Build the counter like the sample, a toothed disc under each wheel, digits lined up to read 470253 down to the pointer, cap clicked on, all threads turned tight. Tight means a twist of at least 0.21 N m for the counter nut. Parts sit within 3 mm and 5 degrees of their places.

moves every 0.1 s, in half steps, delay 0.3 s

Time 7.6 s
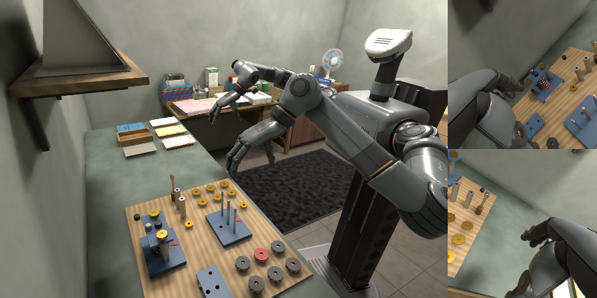C529 R502606501500600500403500477096t517487622i529606624m506607625r482607621e581574575 L518590386500600500597500523096t517513622i529394623m506393625r482393621e604587341

hold
R500496500 L500496500
R500488500e500488500 L500488500e500488500
R500476500e500476500 L500476500e500476500
R502466500e500464500 L502466500e500466500
R502458500e500458500 L502458500e500458500
R500448500e498454500 L500448500e498452500
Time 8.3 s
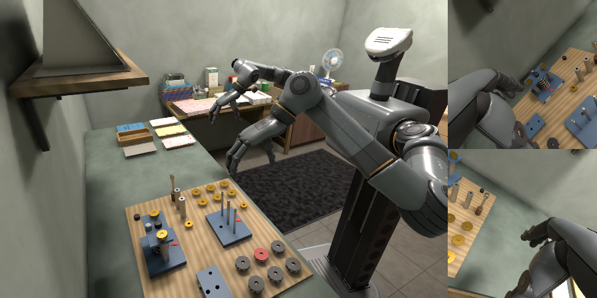C529 R502604501500600500403500477096t517487622i529606624m506607625r482607621e581573575 L518588386500600500597500523096t517513622i529394623m506393625r482393621e604586342

R500446500e498454498 L500446500e498452502
R500452500e500458500 L500452500e498456500
R500462500e500462500 L500462500e500462500
R500462500e500462500 L500464500e500462500
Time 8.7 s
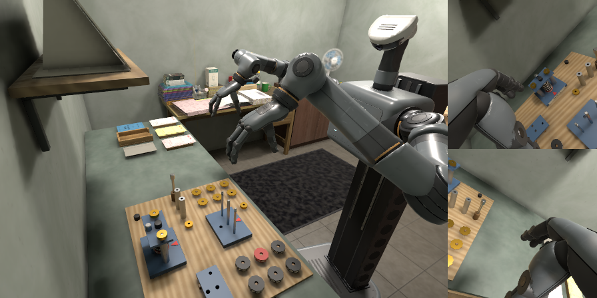C529 R502593501500600500403500477096t517487622i529606624m506607625r482607621e581564575 L518577385500600500597500523096t517513622i529394623m506393625r482393621e603577342

R500462500e500462500 L500464500e500462500
R500464500e500464500 L502464500e500464500
R500466500e500466500 L502464500e500466500
R500466500e500466500 L500464500e500466500
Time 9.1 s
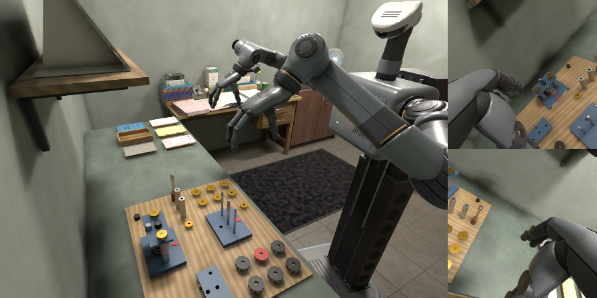C529 R502584501500600500403500477096t517487622i529606624m506607625r482607621e581556574 L518569385500600500597500523096t517513622i529394623m506393625r482393621e603568342

R500464500e500464500 L500464500e500464500
R502464500e500464500 L500466500e500464500
R502464500e500462500 L500464500e500464500
R500462500e500460500 L500460500e500460500
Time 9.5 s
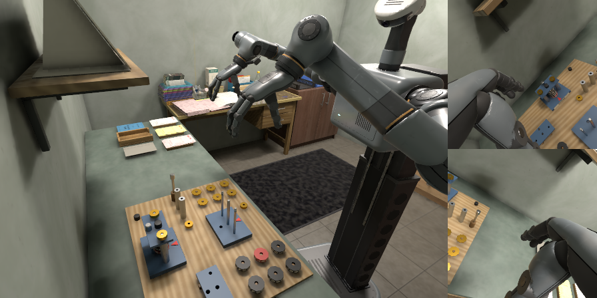C529 R502577501500600500403500477096t517487622i529606624m506607625r482607621e581548574 L518561385500600500597500523096t517513622i529394623m506393625r482393621e603560342

R500460500e500458500 L500460500e500458500
R500456500e500458500 L500458500e500458500
R500458500e500460500 L502458500e500460500
R500464500e500462500 L502462500e502462500
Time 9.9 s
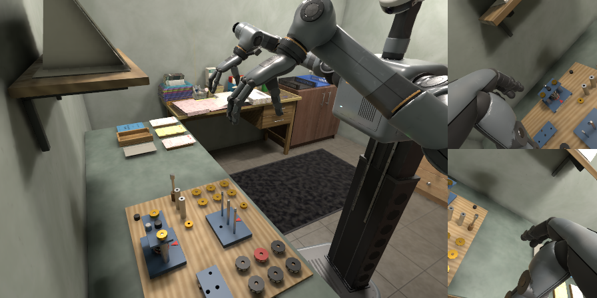C529 R502568501500600500403500477096t517487622i529606624m506607625r482607621e581539574 L518552385500600500597500523096t517513622i529394623m506393625r482393621e603552342

R502472500e502460502 L500472500e504464498
R502482500e502472502 L500484500e502476496
Re502488500
hold
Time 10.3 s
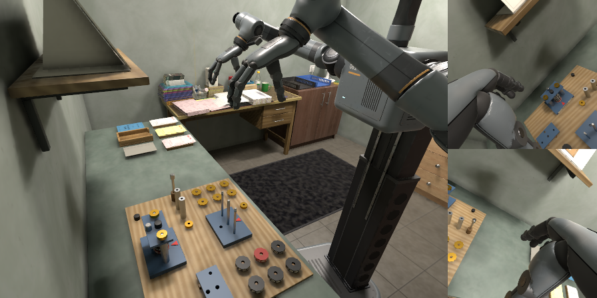C529 R502560501500600500403500477096t517487622i529606624m506607625r482607621e581531574 L518544386500600500597500523096t517513622i529394623m506393625r482393621e603543342

R498498500
hold
hold
hold
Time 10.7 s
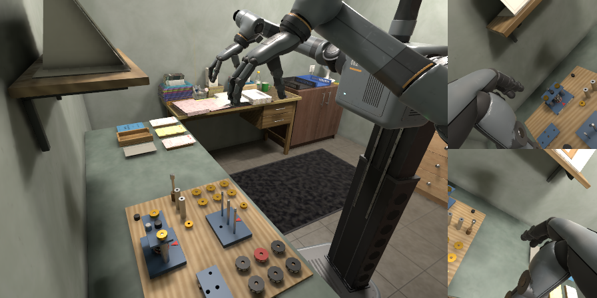C529 R502559501500600500403500477096t517487622i529606623m506607625r482607621e581527575 L518543385500600500597500523096t517513622i529394623m506393625r482393621e604541341

L500498504
L497498512498504500500e496488502
L494498522498508500500e492480503
L494496532496510498500e490474505
L493496540496512498500e490466505
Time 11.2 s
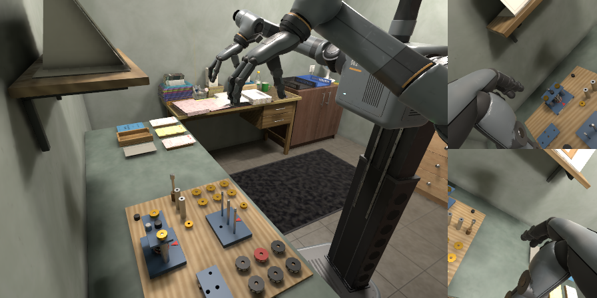C529 R502559501500600500403500477096t517487622i529606623m506607625r482607621e581527575 L518543386500600500597500523096t517513622i529394623m506393625r482393621e604541342

L493496544494512498500e489456507
L494498548494514498500e489452509
L494500548494514498500e491446511
L497500544492514495500e493440514
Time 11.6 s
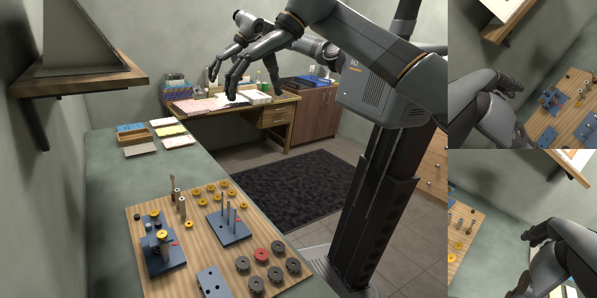C529 R502559501500600500403500477096t517487622i529606623m506607625r482607621e581527575 L517542392501600497599499516096t517513622i529394623m506393625r482393621e602535343

L497502540492512495500e497434516
L497500534494510496500e503432516
L500500524494508496500e509430517
L501498512494506496500e515428519
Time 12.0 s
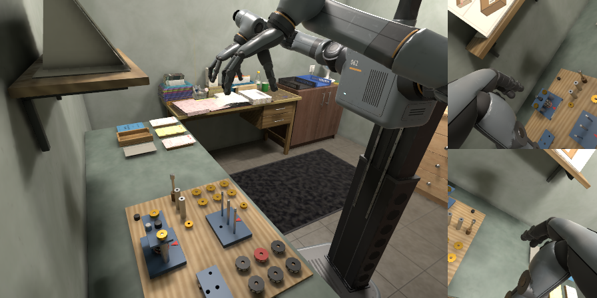C529 R502559501500600500403500477096t517487622i529606623m506607625r482607621e581527575 L516542402504600491600497506096t517513622i529394623m506393625r482393621e599523345

L502496502494502496500e521428520
L503492492496498496500e525432520
L501488482500494498500e533432519
L502484474502492500500e539436517
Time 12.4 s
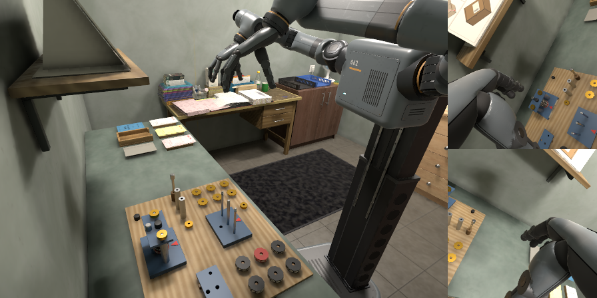C529 R502559501500600500403500477096t517487622i529606623m506607625r482607621e581527575 L515542407507599486600493500096t517513622i529394623m506393625r482393621e601508349

L503478466502490502500e541442517
L505474462504488502500e545448517
L505472460506488504500e545456515
L505470460508488507500e545462513
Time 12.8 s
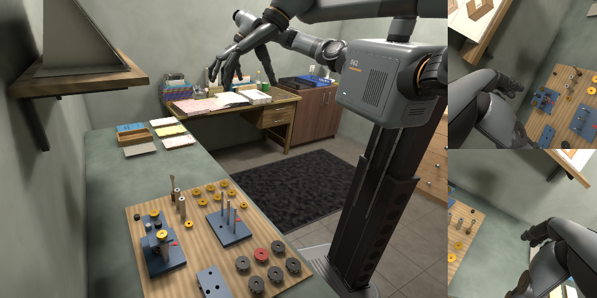C529 R502559501500600500403500477096t517487622i529606623m506607625r482607621e581527575 L516540404509598485600491503096t517513622i529394623m506393625r482393621e607493354

L505468460510486507500e543466511
L507468462510488507500e539472511
L507472464508490507500e535478509
L506476468506490506500e532484506
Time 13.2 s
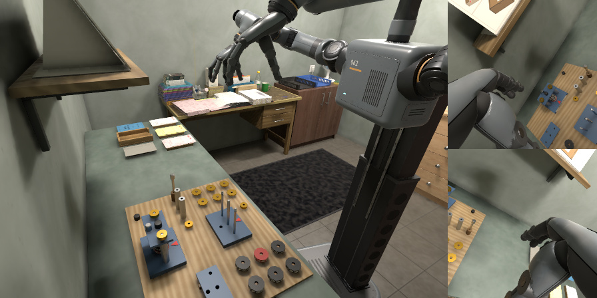C529 R502559501500600500403500477096t517487622i529606623m506607625r482607621e581527575 L517534396507599490599494512096t517513622i529394623m506393625r482393621e617483357

L506478474506492506500e526486506
L503482482506494504500e520490506
L503488488504496502500e512494503
L503496492e506498502
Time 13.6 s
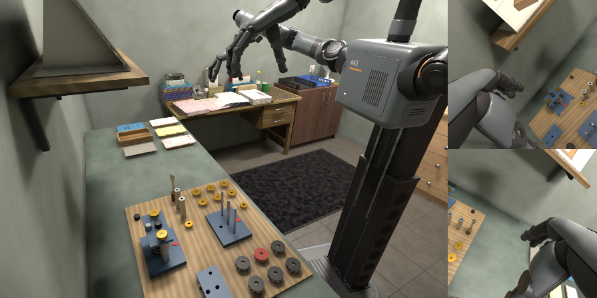C529 R502559501500600500403500477096t517487622i529606623m506607625r482607621e581527575 L518528388502600497598498520096t517513622i529394623m506393625r482393621e625478359

L500498498500498500500
hold
hold
hold
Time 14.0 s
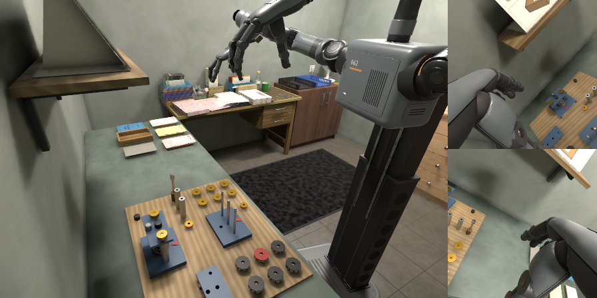C529 R502559501500600500403500477096t517487622i529606623m506607625r482607621e581527575 L518525385500600500597500523096t517513622i529394623m506393625r482393621e628477359

hold
R502500496498500500500
R507500488492500497500
R512500479484502495500
R519500467477502492500
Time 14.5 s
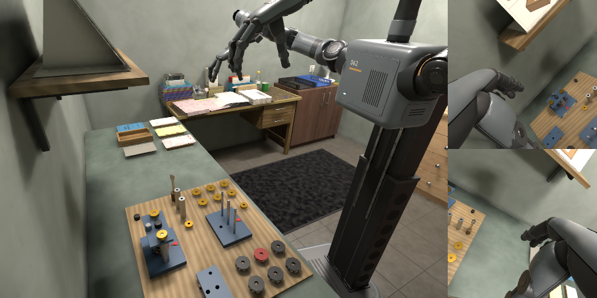C529 R502559501500600500403500477096t517487622i529606623m506607625r482607621e581527575 L518525385500600500597500524096t517513622i529394623m506393625r482393621e628477359

R523498458471504490500
R528494452463506485500e508496503
R534488444455508481500e514490505
R537480439450512478500e515494507
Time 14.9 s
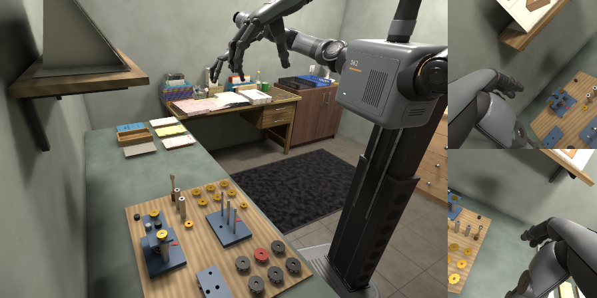C529 R505559496504599489403501478096t517487622i529606623m506607625r482607621e582527575 L518525385500600500597500524096t517513622i529394623m506393625r482393621e628477360

R537472437444514474500e515498507
R535462438438518467500e515500507
R528450442433524461500e517498507
R520440449429530454500e518494505
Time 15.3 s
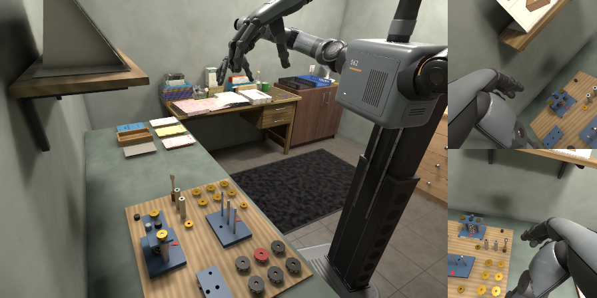C529 R512556483514590458402508483096t517487622i529606623m506607625r482607621e584527576 L518525385500600500597500524096t517513622i529394623m506393625r482393621e628476359

R505434460428534446500e517494507
R490432473424540440500e518492505
R473434488425546436500e518490505
R457442507425550428500e518490505
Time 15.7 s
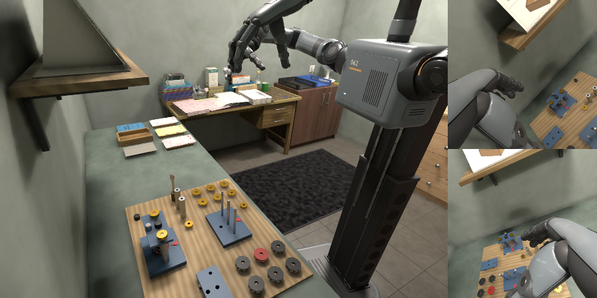C529 R518544469523552418405529492096t517487622i529606623m506607625r482607621e588526578 L518525385500600500597500524096t517513622i529394623m506393625r482393621e628476359

R446456522424552420500e516490503
R439472533425552410500e512488501
R441488540424546398500e508488501
R451500538420540390500e506488498
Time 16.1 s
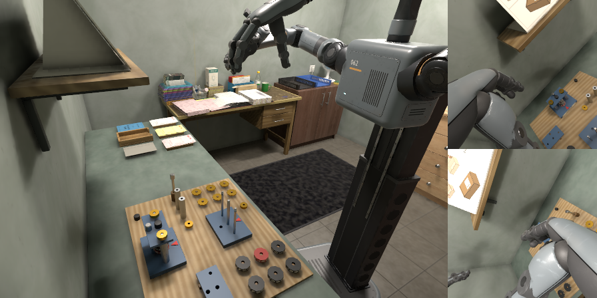C529 R512528466502492400426567493096t517487622i529606623m506607625r482607621e592524579 L518525385500600500597500524096t517513622i529394623m506393625r482393621e628476359

R461510533422536388500
R470518528424532390500
R478524522424528392500
R485534519426528392500
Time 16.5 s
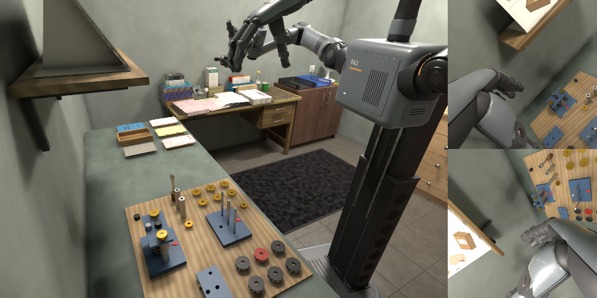C529 R498523475447458426482590461096t517487622i529606623m506607625r482607621e594521579 L518525385500600500597500524096t517513622i529394623m506393625r482393621e628476359

R488542521428530394500 L500500500
R486554529430536396500
R477578542434542397500
R467610562443550401500
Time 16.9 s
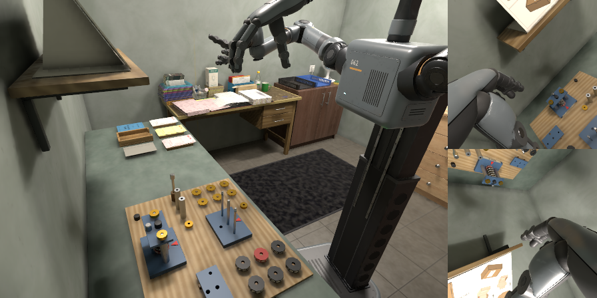C529 R491530482409488461529546416096t517487622i529606623m506607625r482607621e594518578 L518525385500600500597500524096t517513622i529394623m506393625r482393621e628476359

R466648582455558404500
R479676591469560409500e491556509
R504682585482554416500e493564510
R527670570490544425500e497560508
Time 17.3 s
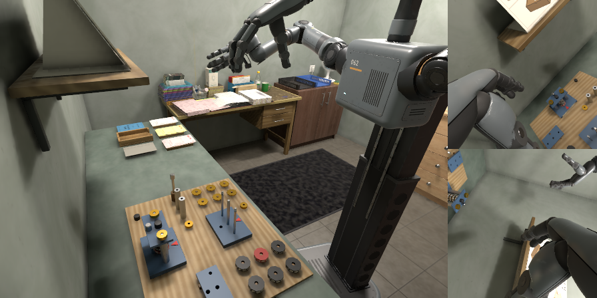C529 R487549492413546484508481402096t517487622i529606623m506607625r482607621e594520579 L518525385500600500597500524096t517513622i529394623m506393625r482393621e628476359

R542648555493534435500e498548504
R551628542494528443500e500540502
R552604530498522452500e500536502
R549582520497518460500e506532502
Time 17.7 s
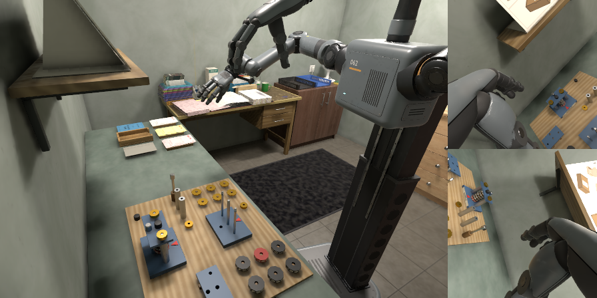C529 R488589510454589499454476414096t517487622i529606623m506607625r482607621e593532580 L518525385500600500597500524096t517513622i529394623m506393625r482393621e628476359

R539558515498512470500e502524500
R527538508500508480500
R516518503499504490500
hold
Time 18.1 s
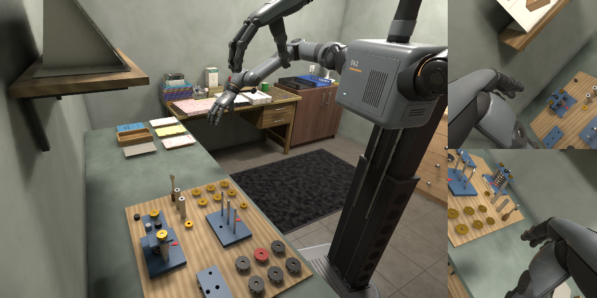C529 R501613517490599501434494425096t517487622i529606623m506607625r482607621e593540581 L518525385500600500597500524096t517513622i529394623m506393625r482393621e628477360

hold
hold
hold
B501500502
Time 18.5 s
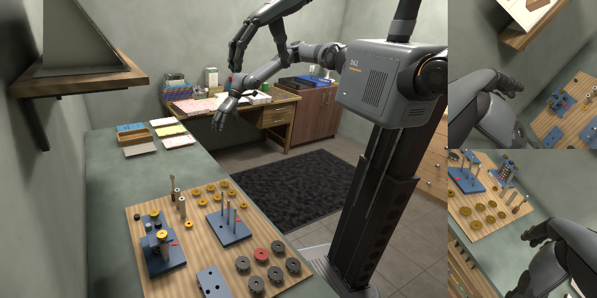C529 R505619518500600500431500428096t517487622i529606623m506607625r482607621e593542581 L518525385500600500597500524096t517513622i529394623m506393625r482393621e628477359

B504500510
B509500525
L498502496 B514501542
R494502494 B518501555
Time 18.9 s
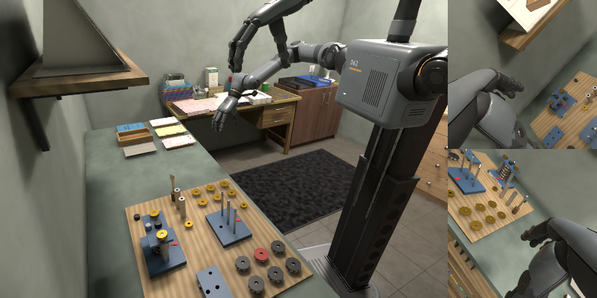C529 R505619518500600500431500428096t517487622i529606623m506607625r482607621e593542581 L518525385500600500597500524096t517513622i529394623m506393625r482393621e628477359

L497504488 B522501564
R498500494 B525502569
R500498496 B525502572
B524502569
